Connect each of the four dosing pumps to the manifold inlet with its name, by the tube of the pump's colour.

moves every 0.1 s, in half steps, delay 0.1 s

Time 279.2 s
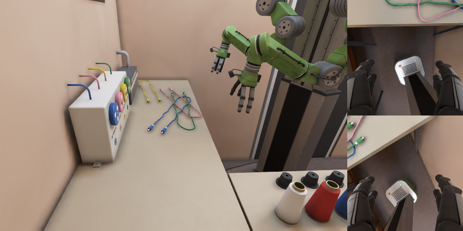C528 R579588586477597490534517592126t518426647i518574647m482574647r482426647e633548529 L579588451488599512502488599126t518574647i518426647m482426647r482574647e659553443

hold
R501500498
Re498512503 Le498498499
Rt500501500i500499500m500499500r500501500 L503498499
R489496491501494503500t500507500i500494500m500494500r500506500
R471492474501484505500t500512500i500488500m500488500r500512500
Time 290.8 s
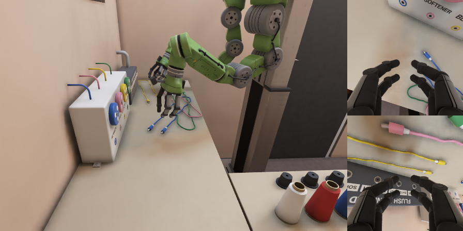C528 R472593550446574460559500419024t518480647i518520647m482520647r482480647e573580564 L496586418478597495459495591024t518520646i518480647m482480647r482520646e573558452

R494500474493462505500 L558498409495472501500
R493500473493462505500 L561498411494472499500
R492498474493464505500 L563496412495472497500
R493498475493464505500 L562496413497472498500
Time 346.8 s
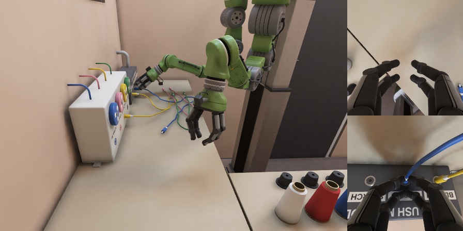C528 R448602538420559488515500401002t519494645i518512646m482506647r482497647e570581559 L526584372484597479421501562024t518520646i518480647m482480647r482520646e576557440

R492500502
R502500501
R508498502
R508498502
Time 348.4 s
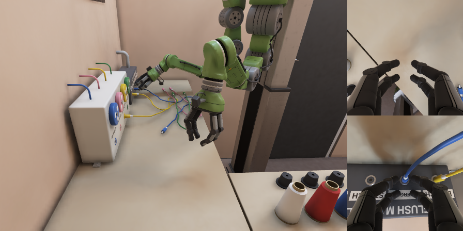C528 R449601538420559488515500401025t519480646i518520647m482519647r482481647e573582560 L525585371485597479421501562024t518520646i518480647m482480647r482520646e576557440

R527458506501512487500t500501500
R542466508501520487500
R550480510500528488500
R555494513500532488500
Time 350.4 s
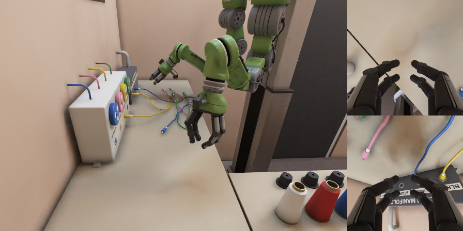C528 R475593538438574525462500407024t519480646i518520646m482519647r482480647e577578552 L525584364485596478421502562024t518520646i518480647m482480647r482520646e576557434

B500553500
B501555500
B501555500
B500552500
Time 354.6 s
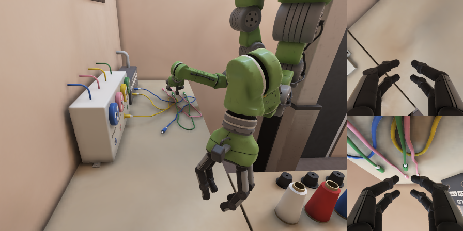C528 R505602538490561579401500487024t519480646i518520646m482519647r482480647e585579508 L529585318485597479421501562024t518520646i518480647m482480647r482520646e580557387

R501524519489494498500t500506498i500492497m500490497r500509497
R502534517489496498500t500502500i500498500m500497500r500503500
R502538513494498499500t500503499i500495499m500494498r500506498
R500534507496498500500t500510496i500485495m500485494r500515494
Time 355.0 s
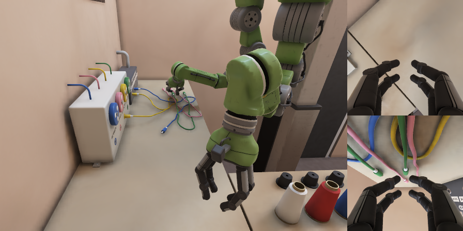C528 R505607541488565575401500485016t519484645i518516645m482514646r482485645e587579509 L529585318485597479421501562024t518520646i518480647m482480647r482520646e580557387

R501524503t500500501i500500501m500499500r500501500
R502512501t500506498i500491497m500491497r500509497
Rt500494503i500508504m500510504r500491504
hold
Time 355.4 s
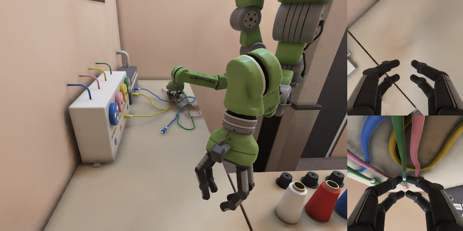C528 R505613541488567574401500484007t519487645i518511644m482508644r482491644e588580509 L528585318485597479421501562024t518520646i518480647m482480647r482520646e580557387

Rt500495502i500508503m500509503r500492503
Rt500498501i500503501
Ri500501500
hold
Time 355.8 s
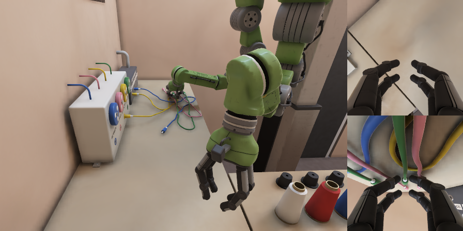C528 R505613541488567573401500484017t519483647i518516647m482516647r482484647e588580509 L529585318485597479421501562024t518520646i518480647m482480647r482520646e580557387

Rt500505500i500495500m500496500r500504500
R501500503t500506500i500494500m500495500r500505500
Rt500506500m500495500r500505500
R501500503t500506500i500494500m500495500r500505500
Rt500501500i500498500m500495500r500505500
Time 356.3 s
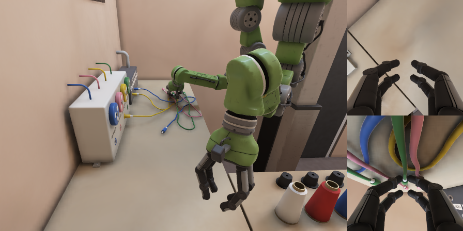C528 R504613541488567573401500484008t519488647i518512647m482513647r482487647e588580509 L529585318485597479421501562024t518520646i518480647m482480647r482520646e580557387

Ri500499499m500495500r500505500
Rt500500499m500494500r500505500
Rm500494500r500505500
Rm500494499r500506499
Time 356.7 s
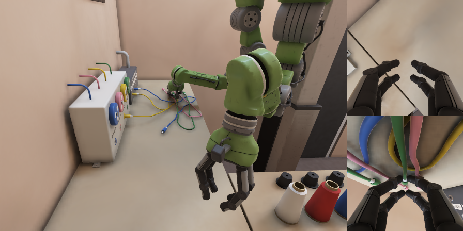C528 R504613542488567573401500484007t519489647i518512647m482507647r482493647e587580509 L529585318485597479421501562024t518520646i518480647m482480647r482520646e580557387

R502500501t500502499i500497499m500496498r500504498
Rt500511495i500484493m500484491r500516491
Rt500519490i500473486m500473483r500527483
R502496501t500523488i500469482m500468479r500532479
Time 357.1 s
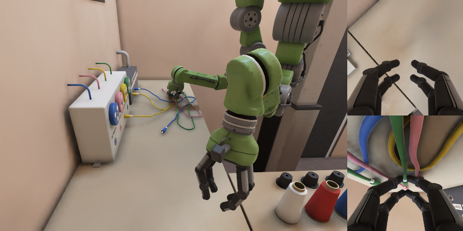C528 R504613542488567573401500484005t519490646i518511647m482506647r482494647e588580509 L529585318485597479421501562024t518520646i518480647m482480647r482520646e580557387

R502488501t500515493i500478489m500477487r500523487
R502480501t500510496i500486493m500484492r500516492
R502472501
R503464502
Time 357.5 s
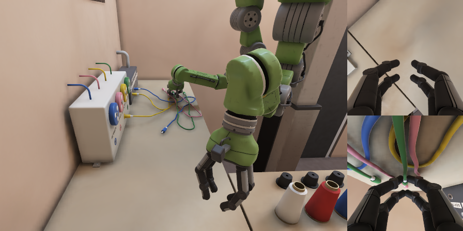C528 R504610542488567573401500484003t519491646i518510646m482505647r482495646e587580509 L528585318485597479421501562024t518520646i518480647m482480647r482520646e580557387

R503460502i500485493
R501462503
R501478503
hold
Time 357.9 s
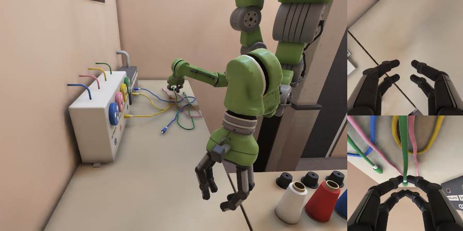C528 R505604542488567573401500484003t519491646i518510646m482505647r482495647e586579508 L529585318485597479421501562024t518520646i518480647m482480647r482520646e580557387

hold
R500476496502498501500
R495454485502492501500
R485458466502482501500
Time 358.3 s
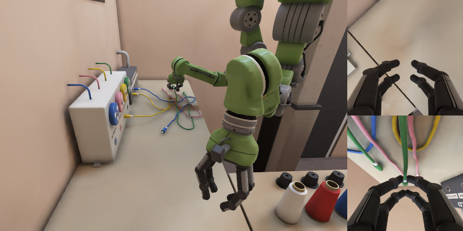C528 R504600541487566574401500483003t519491646i518510646m482505647r482495647e586578508 L528585318485597479421501562024t518520646i518480647m482480647r482520646e580557387

R474474448503470499500
R469486438503464499500
R468496435502464501500
R466500434502464501500
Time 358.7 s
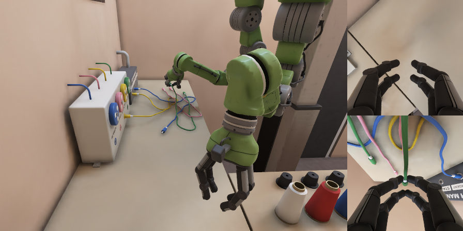C528 R500594533475565572405500467003t519491646i518510646m482505647r482495647e585578508 L529585318485597479421501562024t518520646i518480647m482480647r482520646e580557387

R468500435501462503500t500511495i500483492m500482491r500518491
R468502435501462503500
R470502436502462504500t500514494i500480491m500479489r500521489
R468500435502462504500t500516492i500477488m500476486r500524486
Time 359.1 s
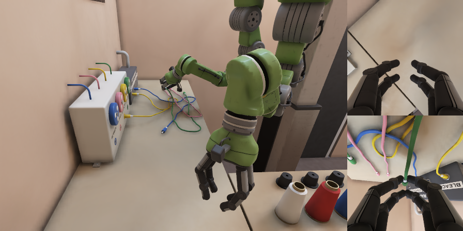C528 R491594516454564562420500440003t519491646i518510646m482505647r482495647e586578508 L528585318485597479421501562024t518520646i518480647m482480647r482520646e580557387

R468500435501462503500t500518491i500474486m500473484r500527484
R468500435502462501500t500519490i500471484m500470482r500529482
R470500436501462503500t500521488i500469481m500468479r500532479
R470500436501462503500
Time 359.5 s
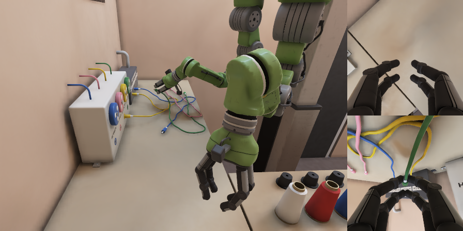C528 R483594501438562548439501420002t519491646i518510646m482505647r482495646e586579507 L529585318485597479421501562024t518520646i518480647m482480647r482520646e580557387

R469500438501464503500
R467500437500462504500
R470502436500462504500
R469506443499462502500
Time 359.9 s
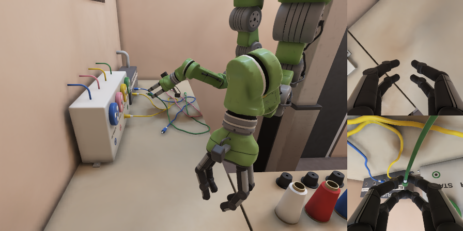C528 R475594487425560530463500407002t519492646i518510646m482505647r482495646e585579506 L529585318485597479421501562024t518520646i518480647m482480647r482520646e580557387

R465512449499462502500
R462522462499464502500
R461530475499466502500
R468532488499472502500
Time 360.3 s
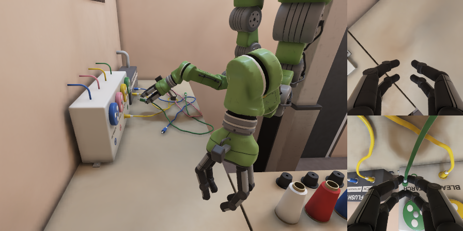C528 R467597474419559508490500401002t519492646i518510646m482505647r482495646e583580505 L529585318485597479421501562024t518520646i518480647m482480647r482520646e580557387

R475530499499478502500
R486518504
R498506503498496499500
Rt500519490i500472484m500471482r500528482
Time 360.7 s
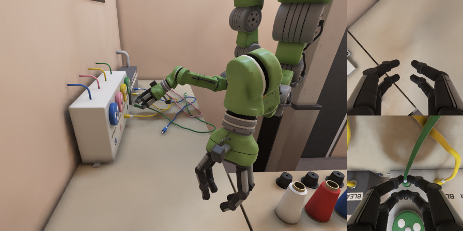C528 R461603472419558496505500400002t519492646i518510646m482505647r482495646e582581506 L528585318485597479421501562024t518520646i518480647m482480647r482520646e580557387

Rt500512494i500481491m500480489r500520489
R501500503t500509496i500485493m500484492r500516492
hold
hold
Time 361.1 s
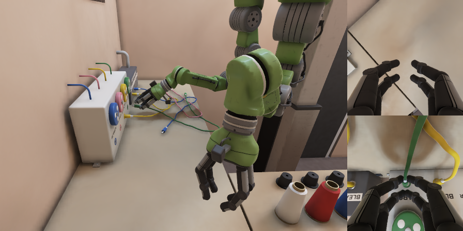C528 R461603472419558495506500400003t519491646i518510646m482505647r482495647e581581506 L529585318485597479421501562024t518520646i518480647m482480647r482520646e580557387

R496500500500498496500
R490500497501496491500
R489500496501496491500
R490504497501498491500
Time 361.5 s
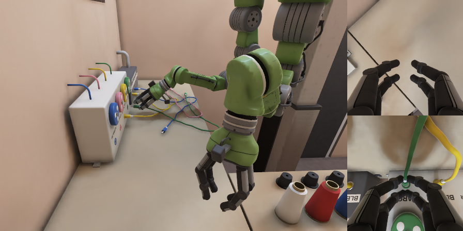C528 R460603471421561494508500400003t519491646i518510646m482505647r482495647e579580505 L529585318485597479421501562024t518520646i518480647m482480647r482520646e580557387

R491502499
R490498501
R487498502
R484498500
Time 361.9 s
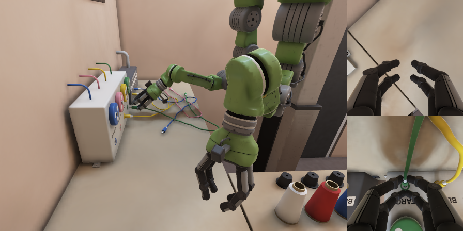C528 R458604471423564493508500400003t519491646i518510646m482505647r482495647e576580504 L528585318485597479421501562024t518520646i518480647m482480647r482520646e580557387

R484498500
R486496501
R488494500t500512495i500483492m500481490r500518491
Rt499514493i500480490m500478488r500521488
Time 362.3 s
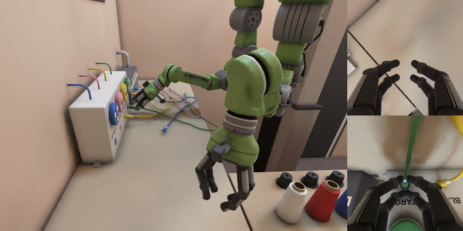C528 R454604471424564493509500400003t519491646i518510646m482505647r482495647e573579503 L529585318485597479421501562024t518520646i518480647m482480647r482520646e580557387

Rt499516492i500476488m500475486r500525486
Rt499518491i500473486m500472483r500527484
R492496502t499521488i500469482m500468479r500531479
R489494503r500532479
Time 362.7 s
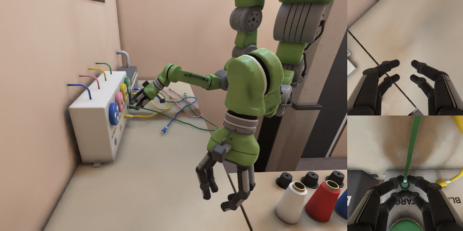C528 R454604471424565493509500400002t519491646i518510646m482505647r482495647e572579502 L529585318485597479421501562024t518520646i518480647m482480647r482520646e580557387

R485492503
R483494502t500521489
R477492500500500504500
R471492502499500506500
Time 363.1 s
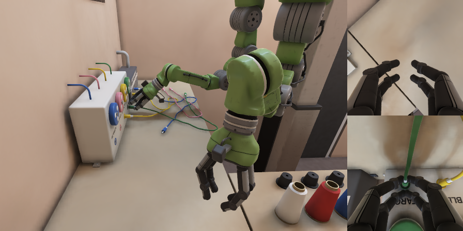C528 R453604471424565493509500400002t519492645i518510646m482505647r482495646e571579502 L529585318485597479421501562024t518520646i518480647m482480647r482520646e580557387

R466494503498500508500
R463498504499500509500
R464502502499500509500
R465500501498502508500
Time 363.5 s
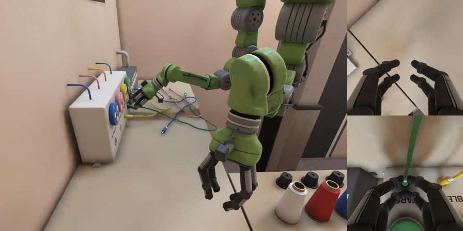C528 R452603471422563493510500400002t519492645i518510646m482505646r482495646e570579502 L530585318484597479421501562024t518520646i518480647m482480647r482520646e580557387

R466500499
R466498499
R471496502
R482496503
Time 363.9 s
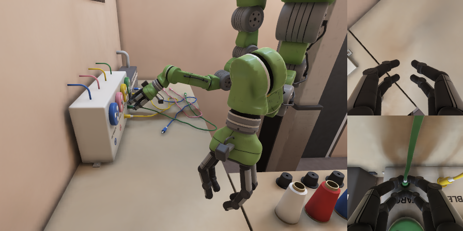C528 R452603471421561493509500400002t519492645i518510645m482504646r482495646e571579502 L530584318484597479421501562024t518520646i518480647m482480647r482520646e579557387

R494496503e508508502
R502496504e513508505
R507496504e513506505
R507496504
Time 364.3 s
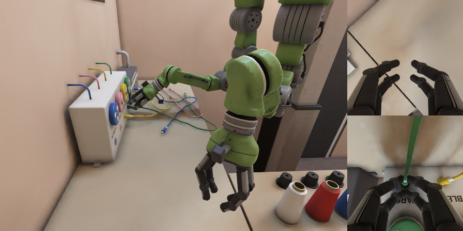C528 R452603471421561493509500400002t519492646i518510646m482505646r482495646e573580503 L528585318485597479421501562024t518520646i518480647m482480647r482520646e579558387

hold
Rt500518490i500472485m500471482r500528483
R505498503t500520489i500469482m500469480r500531480
Ri500470483r500530481
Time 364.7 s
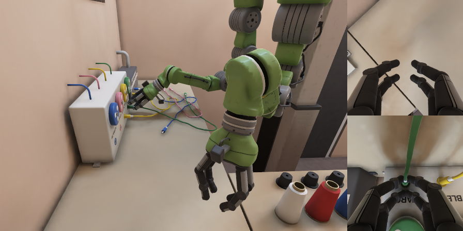C528 R452603471420560493509500400002t519492646i518510646m482505646r482495646e573580503 L528585318485597479421501562024t518520646i518480647m482480647r482520646e579558387

R502498504t500511494i500481490m500482489r500518489
R500500504t500497499i500499498m500503498r500498498
Rt500489501i500509500m500514500r500486500
R501498505t499488501i500510501m500514501r500486501
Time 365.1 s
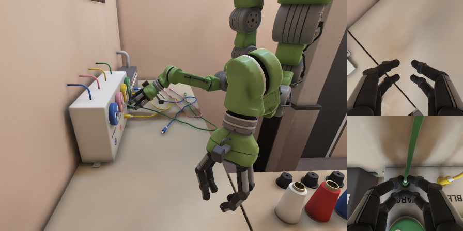C528 R452603471420560493509500400005t519490645i518511646m482506646r482494645e573580503 L529585318485597479421501562024t518520646i518480647m482480647r482520646e580558387

R504494505t499490501i500510501
R505484503t500496501i500505501
R509468501500500496500i500501500
R517456494501496494500t500501500
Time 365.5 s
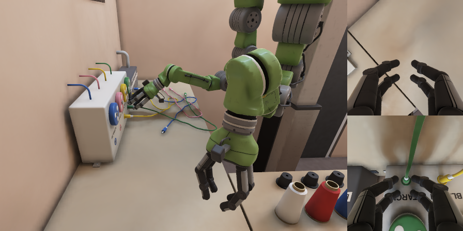C528 R453601471421560493509500400026t518479647i518521647m482519647r482481647e573580503 L528585318485597479421501562024t518520646i518480647m482480647r482520646e580558387

R537456480501486494500
R554464467499476497500
R559480462500468500500
R553492464499464502500
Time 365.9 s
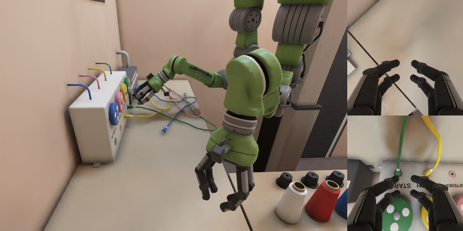C528 R461593466424563484521500402024t518480647i518520647m482519647r482481647e576579504 L529585318485597479421501562024t518520646i518480647m482480647r482520646e580558387

R546498469498464503500
R539498472498464503500
R537500475499464502500
R536500477497464501500
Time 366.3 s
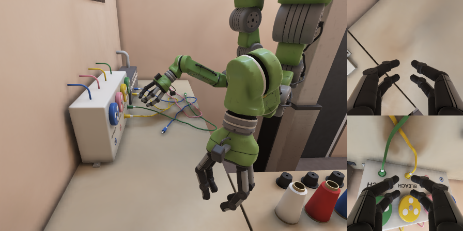C528 R470592459429561466543500410024t518480647i518520647m482519647r482481647e583580507 L529585318485597479421501562024t518520646i518480647m482480647r482520646e579558387

R535498476497462501500
R536502477499462502500
R537504475499464502500
R538506474497464501500
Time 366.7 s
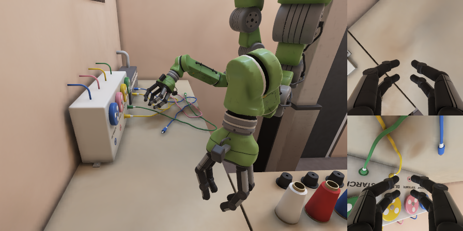C528 R478592453440560447566500425024t518480647i518520647m482519647r482481647e585580508 L529585318485597479421501562024t518520646i518480647m482480647r482520646e579558387

R542510471497464501500
R546518469496464502500
R550528466496464502500
R550532466497466501500
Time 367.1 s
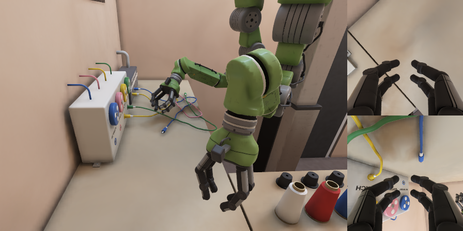C528 R489596445457558431585500448024t518480647i518520647m482519647r482481647e586580508 L528585318485597479421501562024t518520646i518480647m482480647r482520646e579558387

R543532469497474501500
R534526478497482501500
R519514490498490499500
hold
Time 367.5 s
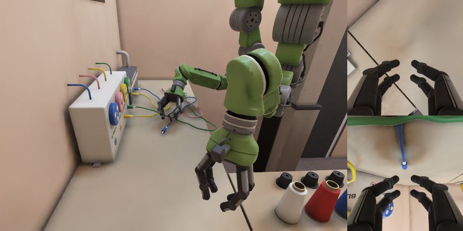C528 R497602438470557424593500463024t518480647i518520647m482519647r482481647e588581509 L529585318485597479421501562024t518520646i518480647m482480647r482520646e579558387

hold
R497514498500498500500t500501500i500499500m500498500r500501500
R494530494m500498499r500502499
R494540494500498500500t500507498i500490497m500489496r500510497
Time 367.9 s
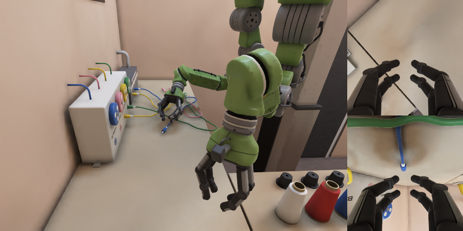C528 R497604438471557423594500465023t518480647i518520647m482519647r482481647e588582509 L529585318485597479421501562024t518520646i518480647m482480647r482520646e579558387

R497538498t500502500i500498500m500498500r500502500
R499532502t500504498i500494498m500494498r500505498
R501522503t500511496i500485494m500485494r500515494
R502512501t500500501i500501501m500503501r500498501
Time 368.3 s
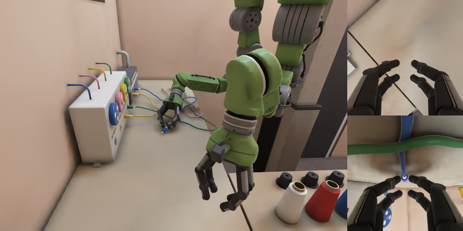C528 R496612437472557423594500466013t518485645i518514645m482512645r482487645e587583508 L528585318485597479421501562024t518520646i518480647m482480647r482520646e579558387

hold
Rt500494503i500508504
Rt500495502i500506503
Rt501496501i500506502
